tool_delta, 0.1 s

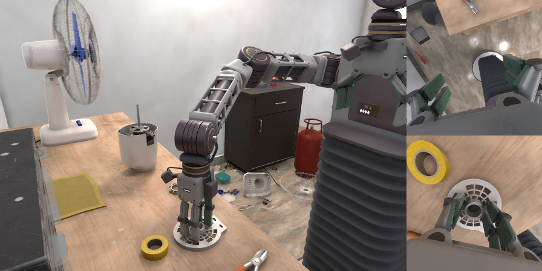R -17 460 583, 0 100 0, 49 0 87, 50. L 332 168 549, 0 100 0, -51 0 86, 112. Camera 490, 0 36 93, 100 0 0

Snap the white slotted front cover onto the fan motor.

R500501500500500500475
